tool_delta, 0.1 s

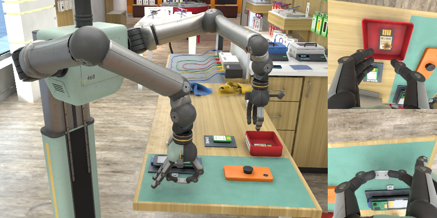R 55 613 920, -1 100 0, -100 -1 5, 25, tips 0 -24 130, 23 86 142, 0 19 130, -23 86 142. L 366 545 1226, 1 100 -1, -5 -1 -100, 39, tips 0 29 144, 23 -28 147, 0 -28 146, -23 -28 146. Base. Camera 651, 0 37 93, 100 0 0

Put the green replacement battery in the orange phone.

R499500499500500500485t500505498i500505496m500493496r500505496 L454486493500500501501t500500500i500500500m500500500r500500500 B500500500
